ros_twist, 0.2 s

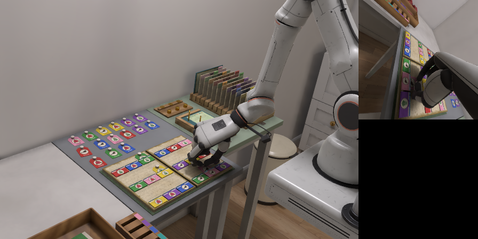R 481 85 19, 23 1 -97, 38 92 10, 0, tips 24 53 155, 26 80 157, 9 64 89, -14 61 80, -31 59 72. Base. Camera -253 1001 825, 60 -64 -48, -69 -72 9

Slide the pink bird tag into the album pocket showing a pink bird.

twist: {linear: {x: -0.023, y: 0.003, z: -0.003}, angular: {x: 0.02, y: 0.02, z: -0.01}}
gripper: {position: 0.001}
thumb: {thumb_x: 0.000, thumb_y: 0.000, thumb_z: 0.000}
index: {index_x: 0.000, index_y: 0.000, index_z: 0.000}
middle: {middle_x: 0.000, middle_y: 0.000, middle_z: 0.000}
ring: {ring_x: 0.000, ring_y: 0.000, ring_z: 0.000}
little: {little_x: 0.000, little_y: 0.000, little_z: 0.000}
cmd_vel: {linear: {x: 0.000, y: 0.000}, angular: {z: 0.00}}
